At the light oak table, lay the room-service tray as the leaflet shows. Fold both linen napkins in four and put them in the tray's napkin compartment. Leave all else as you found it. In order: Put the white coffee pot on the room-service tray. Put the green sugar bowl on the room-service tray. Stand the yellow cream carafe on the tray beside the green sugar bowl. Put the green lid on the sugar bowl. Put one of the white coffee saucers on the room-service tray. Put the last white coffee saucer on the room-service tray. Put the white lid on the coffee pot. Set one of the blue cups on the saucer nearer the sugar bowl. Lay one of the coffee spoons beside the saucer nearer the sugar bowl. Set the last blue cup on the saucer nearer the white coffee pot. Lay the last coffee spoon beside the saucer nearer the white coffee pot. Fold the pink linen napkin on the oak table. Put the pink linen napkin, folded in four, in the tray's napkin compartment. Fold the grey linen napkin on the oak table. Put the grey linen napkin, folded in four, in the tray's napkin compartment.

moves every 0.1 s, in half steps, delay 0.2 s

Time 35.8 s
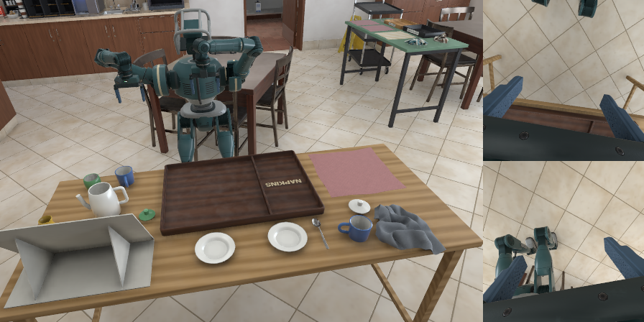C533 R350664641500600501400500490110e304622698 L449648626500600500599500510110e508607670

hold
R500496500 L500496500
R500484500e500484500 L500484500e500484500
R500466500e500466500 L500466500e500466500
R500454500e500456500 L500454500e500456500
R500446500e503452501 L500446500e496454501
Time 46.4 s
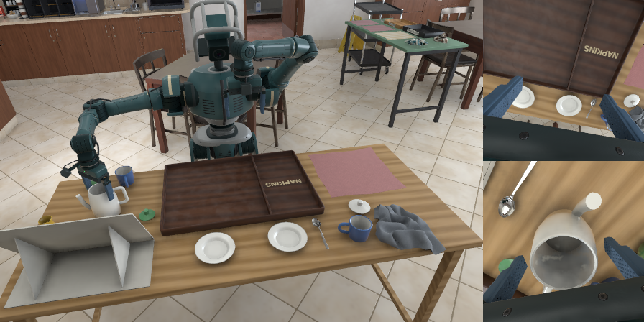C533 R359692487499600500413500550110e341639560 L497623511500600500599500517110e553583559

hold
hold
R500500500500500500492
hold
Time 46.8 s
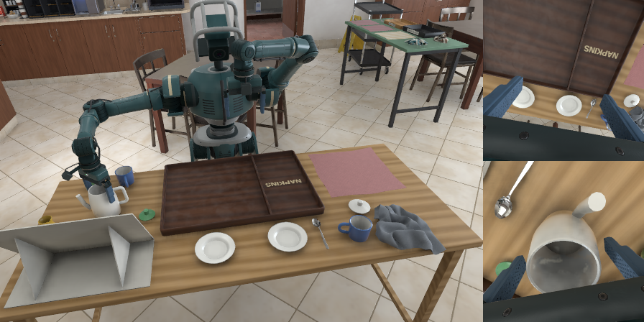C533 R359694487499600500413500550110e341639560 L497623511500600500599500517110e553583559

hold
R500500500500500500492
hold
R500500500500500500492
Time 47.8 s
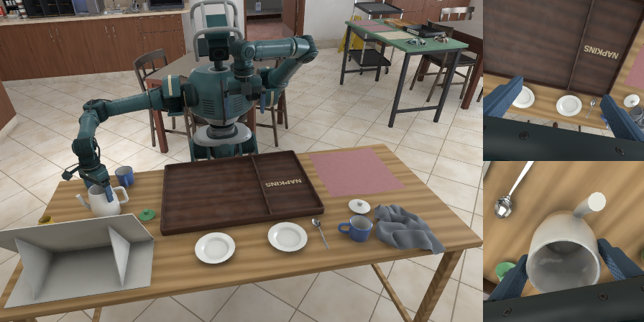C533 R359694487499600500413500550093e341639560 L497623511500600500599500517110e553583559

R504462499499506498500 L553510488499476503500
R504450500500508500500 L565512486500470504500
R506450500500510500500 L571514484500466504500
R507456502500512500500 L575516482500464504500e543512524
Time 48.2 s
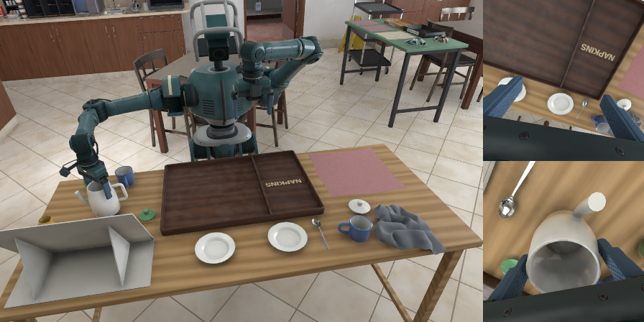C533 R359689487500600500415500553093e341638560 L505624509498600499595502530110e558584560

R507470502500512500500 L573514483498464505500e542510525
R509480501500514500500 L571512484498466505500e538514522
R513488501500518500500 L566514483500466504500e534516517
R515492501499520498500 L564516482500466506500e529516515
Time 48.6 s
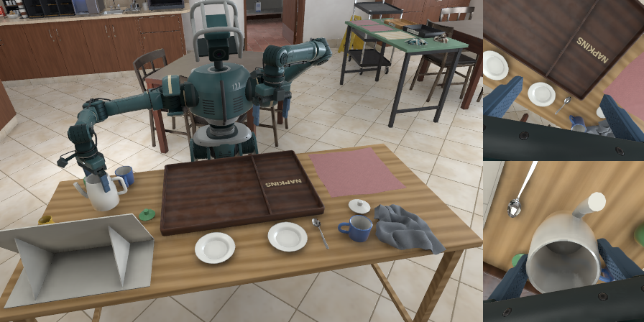C533 R360681487500600500420500560093e341637559 L521627505494600497584506554110e567587565

R520492501499522498500 L558516482498468507500e527514515
R525492503500524500500 L554514484498468505500
R529492504500526500500 L547514484499468503500
R531494503502528499500 L543516484500470504500
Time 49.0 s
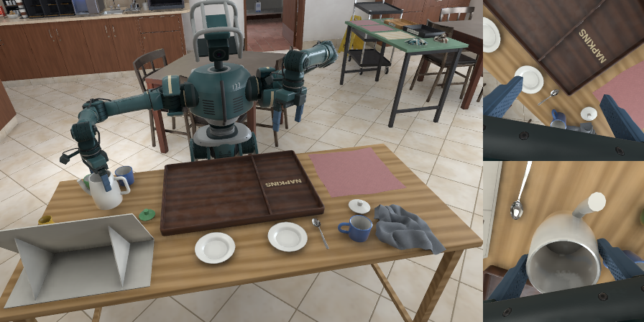C533 R364679487501600500431500572093e342637558 L534631501490599495568510573110e574590568

R534494504502532499500 L535518485500472504500
R538494505500534500500 L531518486500472504500
R540494504499534498500 L527516488500472504500
R542494503499534498500 L525516486498470507500
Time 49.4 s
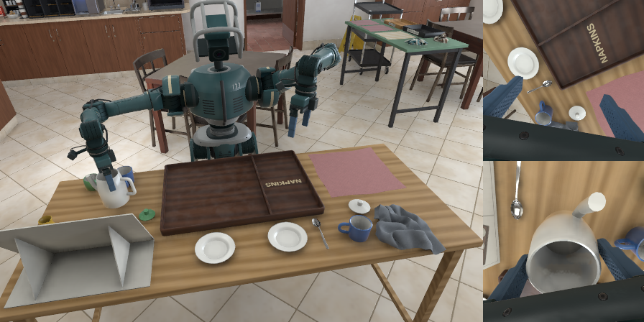C533 R371678488500600500449500586093e343638556 L543634498489599492549512586110e578593570

R546494504500536500500e504494483 L523516487500470506500
R549494505502538499500 L521518488501470508500
R549494505502538499500 L521518488501468508500
R549496505500536500500 L521518488501466508500e506504504
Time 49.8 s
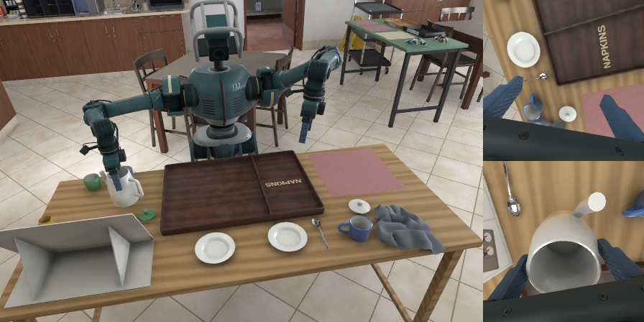C533 R381678489500600500474500596093e344637554 L548638495486598490528514595110e580595570

R549494505499536498500 L519516488504466509500
R551494504499536498500 L520516490504466509500
R553496504500536500500 L519518488502466510500
R553496505500536500500 L517518489502466512500
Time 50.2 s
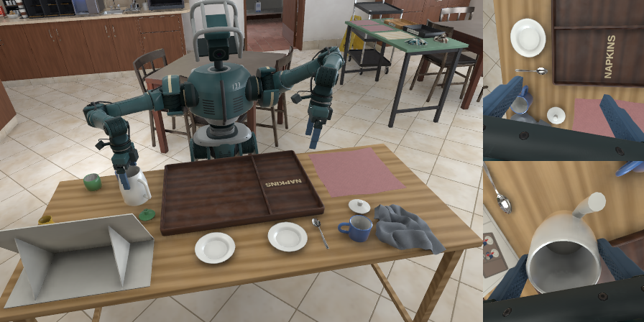C533 R391677490501600500501500600093e346637549 L552642492482598488502513599110e582597571

R552496506502534499500 L515518490504466511500e515524499
R551496504501534497500 L515518490504466511500
R551496504499532498500 L515520490505466513500
R551496504500530500500 L515518490505466513500
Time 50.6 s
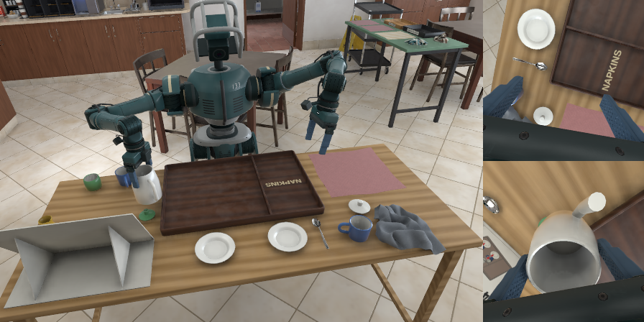C533 R403677491500600500527500596093e350638544 L556646490478596485476510597110e584600571

R549496505500528500500 L514518491504466511500
R547496506500528500500 L511518489505466513500
R544496505500526500500 L509520490505466513500
R544498505502524499500e521496477 L511520489505468513500
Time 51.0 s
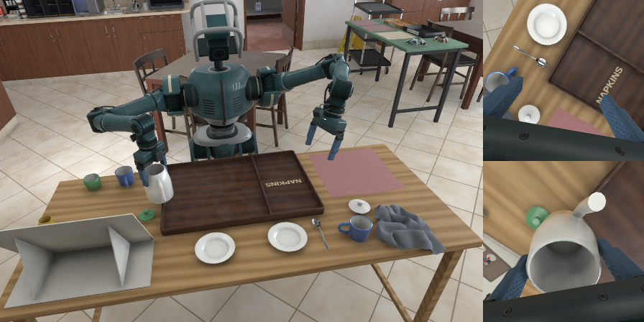C533 R414677492500600500548500588093e355638538 L559650487473595482451503587110e586604571

R546498502502524499500e525494476 L509518490505470513500e509518501
R546498502500526500500e527496475 L508518488505470513500e508522499
R548498501500528500500e529496474 L507520489505470513500
R549496501499528498500e531496475 L504520488505470513500
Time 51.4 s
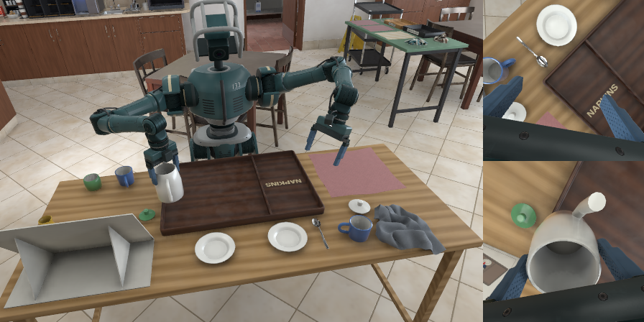C533 R423677492500600500564500577093e360637532 L561654485468592479432493573110e588606571

R550498502499530498500 L504520488507472512500
R552500502500532500500 L504520488507472512500
R553498499500534500500 L502520489506474515500
R553498499500536500500 L502520489506474515497
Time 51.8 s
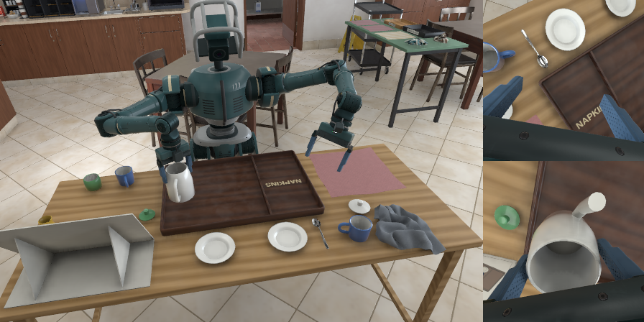C533 R434677493500600499580500560093e367637527 L562658482464590475419483556110e589610571

R553498499502536499500 L501520487505474513500
R553498499502536499500 L499520487506476515494
R555498498499538498500 L499522487508476516500
R555500498499538498500 L499522487508474516492
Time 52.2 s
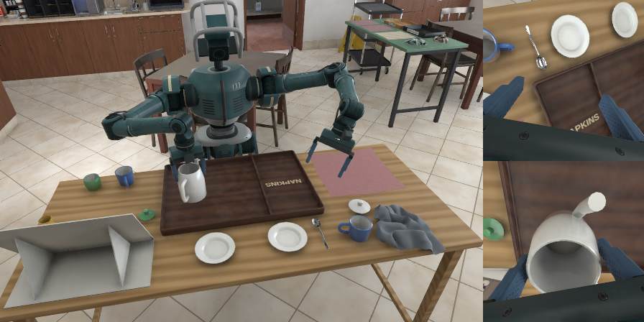C533 R446677492500600500593500537093e376637521 L562663479460587472412472538102e589612570

R552500497500538500500 L498522488508474516500
R552500495500538500500 L499522487508474516490
R552498497500538500500 L499522487511474517500
R551500498502536499500 L498522488511474517487
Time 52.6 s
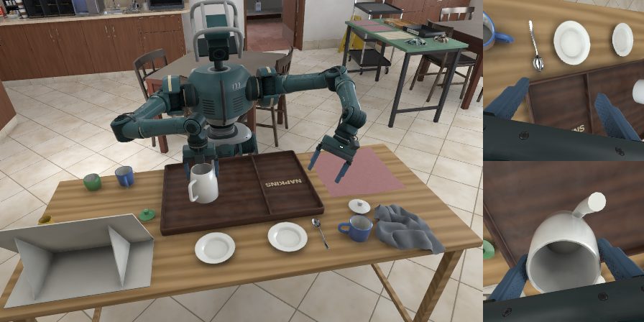C533 R457678492500600500600500509093e386637516 L562668477455584469411459518089e590615568

R548500497502534499500 L496522489511474517500
R546500498500534500500 L495522487512474519485
R544500496500534500500 L497522486512474519500
R542500497500532500500 L497524486512472519483
